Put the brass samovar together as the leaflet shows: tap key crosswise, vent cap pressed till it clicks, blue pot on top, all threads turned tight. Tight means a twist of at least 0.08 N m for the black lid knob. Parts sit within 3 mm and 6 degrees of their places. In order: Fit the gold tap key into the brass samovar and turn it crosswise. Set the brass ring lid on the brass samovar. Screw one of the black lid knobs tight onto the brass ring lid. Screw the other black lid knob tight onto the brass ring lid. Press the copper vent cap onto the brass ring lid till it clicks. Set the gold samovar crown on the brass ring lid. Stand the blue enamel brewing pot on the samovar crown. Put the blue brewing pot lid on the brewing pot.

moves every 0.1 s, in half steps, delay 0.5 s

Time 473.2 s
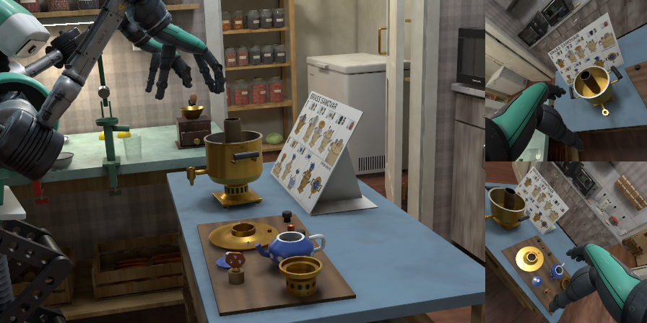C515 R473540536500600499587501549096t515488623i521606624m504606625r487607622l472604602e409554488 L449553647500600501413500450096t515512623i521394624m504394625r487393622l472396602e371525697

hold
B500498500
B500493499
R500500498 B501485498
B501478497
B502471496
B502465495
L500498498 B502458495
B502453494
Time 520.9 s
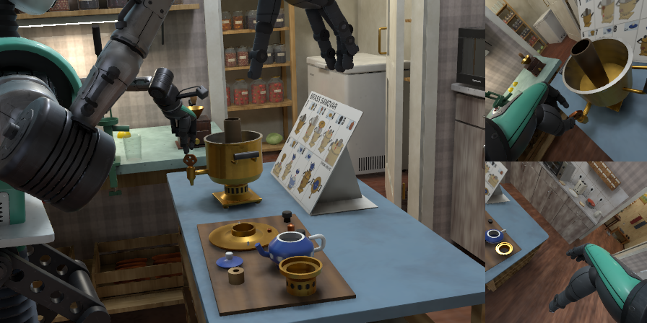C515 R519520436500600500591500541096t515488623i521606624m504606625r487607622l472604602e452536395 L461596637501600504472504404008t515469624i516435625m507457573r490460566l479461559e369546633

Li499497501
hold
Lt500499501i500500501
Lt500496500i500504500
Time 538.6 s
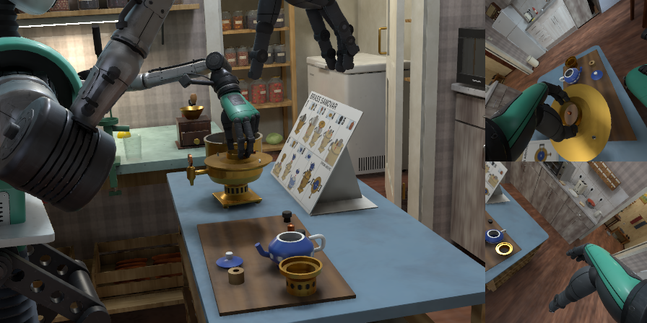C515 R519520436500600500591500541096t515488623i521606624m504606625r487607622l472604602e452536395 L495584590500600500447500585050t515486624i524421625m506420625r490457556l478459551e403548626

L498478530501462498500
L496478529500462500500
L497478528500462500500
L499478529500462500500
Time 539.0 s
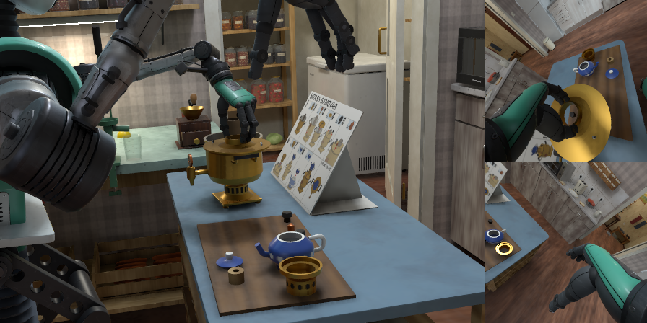C515 R519520436500600500591500541096t515488623i521606624m504606625r487607622l472604602e453536395 L494577597500600500426500567050t515486624i524421625m506420625r490457556l478459551e397545629

L498478530500462500500e483482507
L498478530500462500500
L498478530502462501500
L498480530502462501500
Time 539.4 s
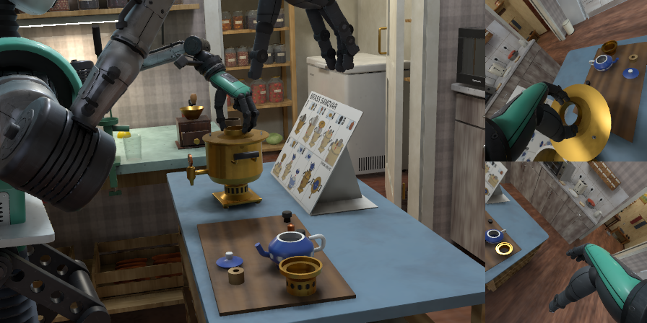C515 R519520436500600500591500541096t515488623i521606624m504606625r487607622l472604602e452536395 L494573603500600500410500544050t515486624i524421625m506420625r490457556l478459551e392543631

L498480530500462500500
L497480528501462498500
L497480528500462500500
L498480530500462500500
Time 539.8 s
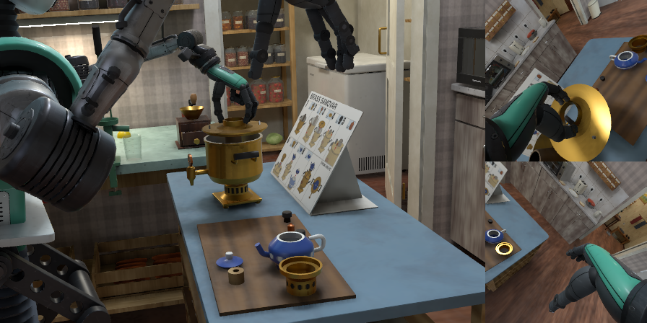C515 R519520436500600500591500541096t515488623i521606624m504606625r487607622l472604602e452536395 L494569610500600500401500517050t515486624i524421625m506420625r490457556l478459551e389540632

L498480530500462500500
L499484529500462500500
L499488529500462500500
L497490528502462501500
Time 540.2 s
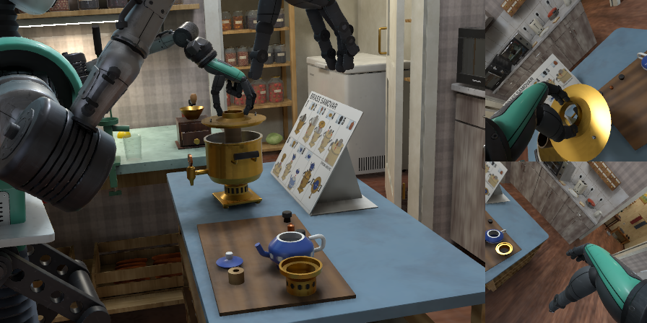C515 R519520436500600500591500541096t515488623i521606624m504606625r487607622l472604602e452536395 L493565616500600500401500489050t515486624i524421625m506420625r490457556l478459551e388538632

L497490528502462501500e510488498
L499492529500462500500
L498496530500462500500
L496498529500462500500
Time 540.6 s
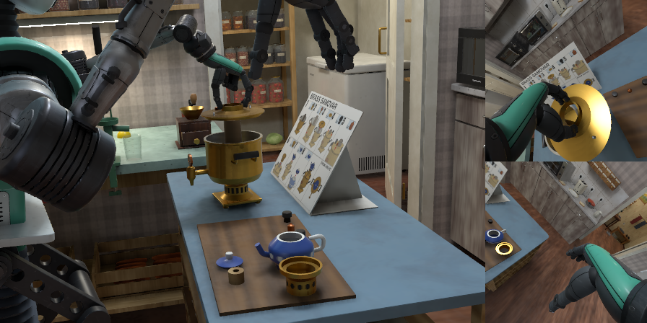C515 R519520436500600500591500541096t515488623i521606624m504606625r487607622l472604602e452536395 L493562623500600499408500461050t515486624i524421625m506420625r490457556l478459551e389537632

L497498528500462500500
L499498529502462501500
L498498530502462501500
L499498529500462500500
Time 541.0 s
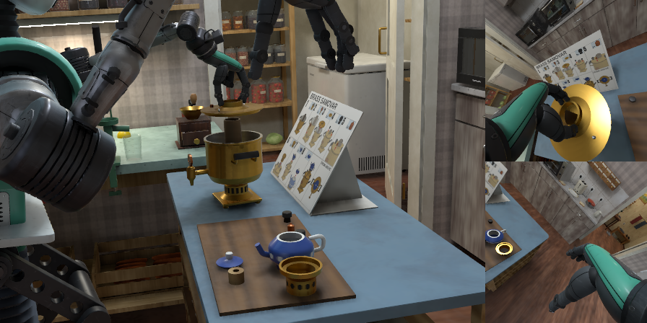C515 R519520436500600500591500541096t515488623i521606624m504606625r487607622l472604602e453536395 L492561629500600500423500437050t515486624i524421625m506420625r490457556l478459551e391535632

L497498528500462500500
L497498528500462500500
L499500529500464500500e523492491
L499506529502466501500e525490491
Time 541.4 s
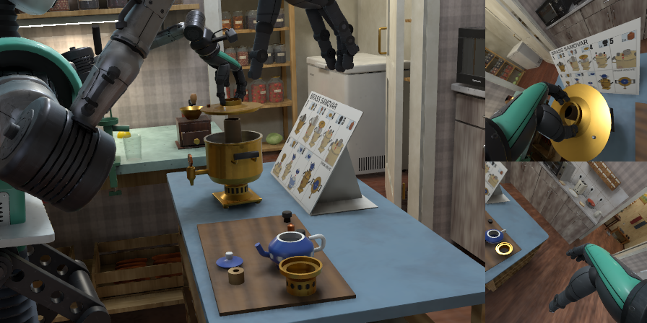C515 R519520436500600500591500541096t515488623i521606624m504606625r487607622l472604602e452536395 L492561636500600500443500418050t515486624i524421625m506420625r490457556l478459551e395535631

L496510525502468501500
L497512519500474500500
L498512512500482500500
hold
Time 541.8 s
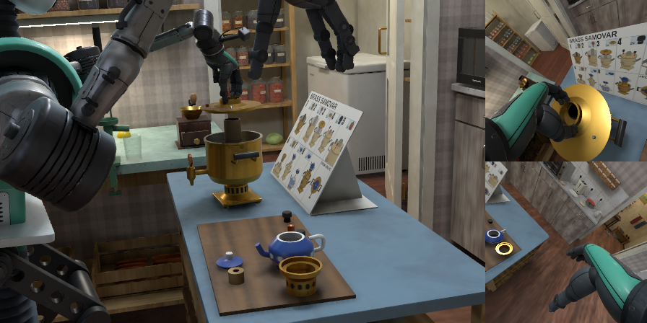C515 R519520436500600500591500541096t515488623i521606624m504606625r487607622l472604602e453536395 L492561642500600500468500405050t515486624i524421625m506420625r490457556l478459551e400535629

L499500502
L500498500500500500500
hold
hold
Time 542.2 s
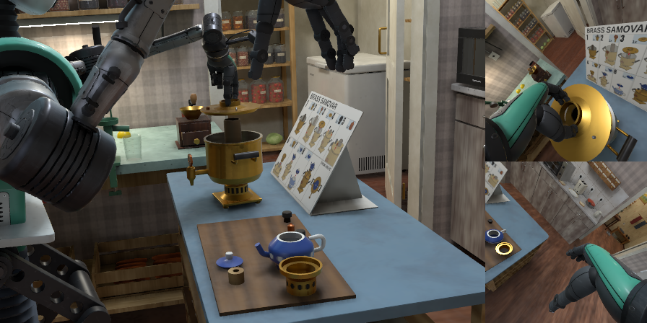C515 R519520436500600500591500541096t515488623i521606624m504606625r487607622l472604602e453536395 L491564647500600500487500401050t515486624i524421625m506420625r490457556l478459551e404535628

hold
hold
L501504503
L502512505
L502516505
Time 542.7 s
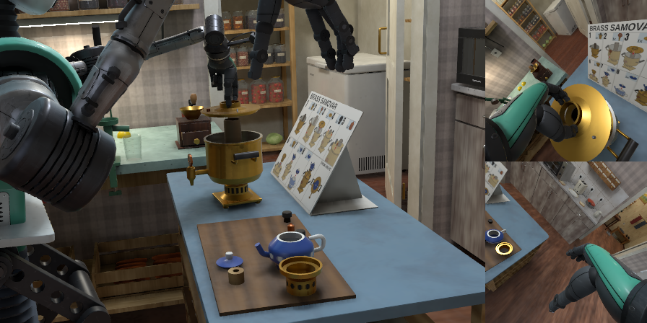C515 R519520436500600500591500541096t515488623i521606624m504606625r487607622l472604602e452536395 L491564647500600500488500401050t515486624i524421625m506420625r490457556l478459551e404535627

L501514503
L499508502
hold
hold
hold
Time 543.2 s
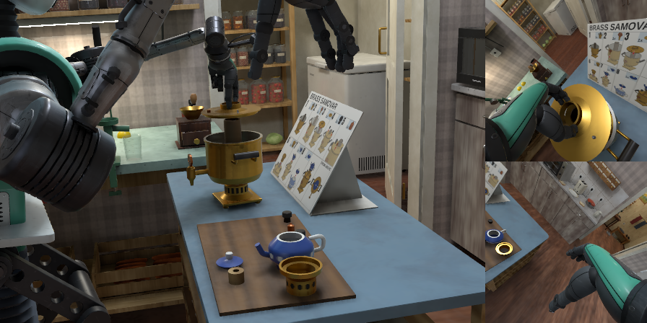C515 R519520436500600500591500541096t515488623i521606624m504606625r487607622l472604602e453536395 L492567648500600500488500401050t515486624i524421625m506420625r490457556l478459551e404536627

hold
hold
L501496498
hold
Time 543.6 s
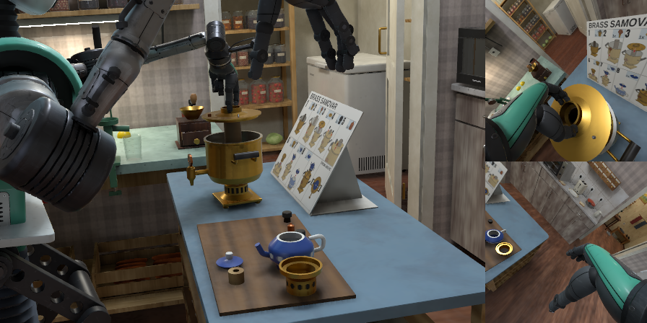C515 R519520436500600500591500541096t515488623i521606624m504606625r487607622l472604602e453536395 L492568648500600500488500401050t515486624i524421625m506420625r490457556l478459551e404536627

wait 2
L498500499
L498504499
L497508501
L500510500
L500510500
L500510500
L498508499
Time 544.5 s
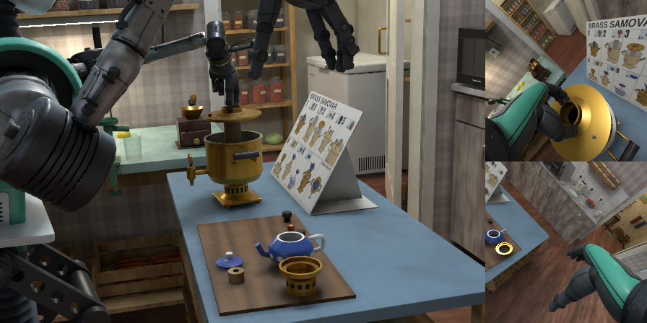C515 R519520436500600500591500541096t515488623i521606624m504606625r487607622l472604602e453536395 L492569648500600500488500401050t515486624i524421625m506420625r490457556l478459551e404536627

L498508499
L498508499
L500510500
L500510500
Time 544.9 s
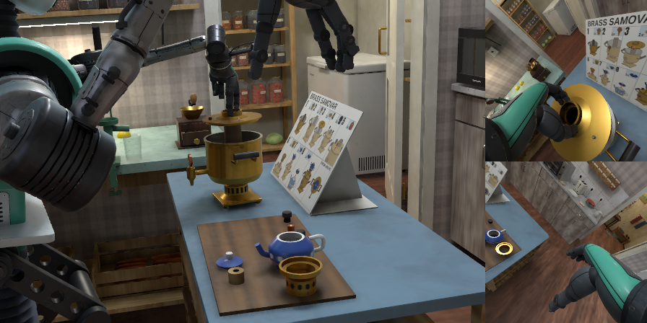C515 R519520436500600500591500541096t515488623i521606624m504606625r487607622l472604602e453536395 L492571648500600500488500401050t515486624i524421625m506420625r490457556l478459551e403537627

L500510500
L498508499
L498508499
L500508500
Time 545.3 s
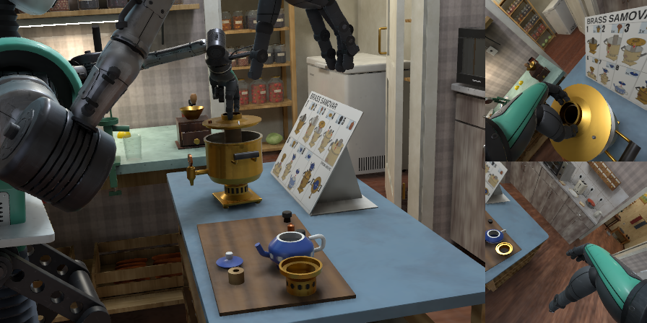C515 R519520436500600500591500541096t515488623i521606624m504606625r487607622l472604602e453536395 L492574648500600500488500401050t515486624i524421625m506420625r490457556l478459551e403538627

L500510500
L500510500
L498508499
L498508499
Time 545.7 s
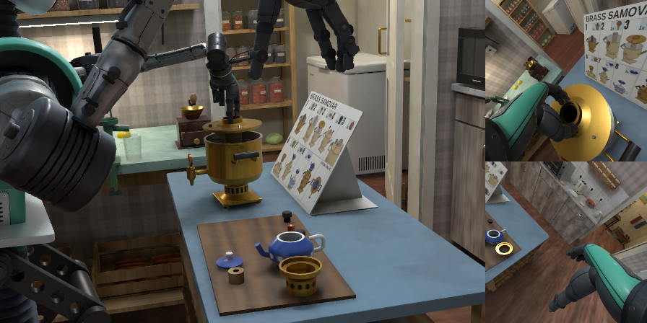C515 R519520436500600500591500541096t515488623i521606624m504606625r487607622l472604602e453536395 L492576648500600500488500401050t515486624i524421625m506420625r490457556l478459551e403539628

L498508499
L500510500
L500510500
L500510500
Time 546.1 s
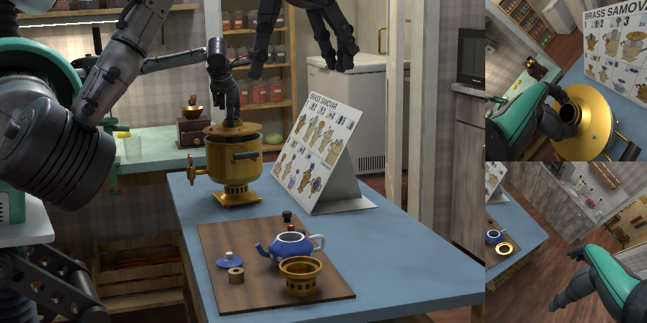C515 R519520436500600500591500541096t515488623i521606624m504606625r487607622l472604602e453536395 L492579648500600500488500401050t515486624i524421625m506420625r490457556l478459551e403540627

L498508499
L498508499
L500508500
L500508500
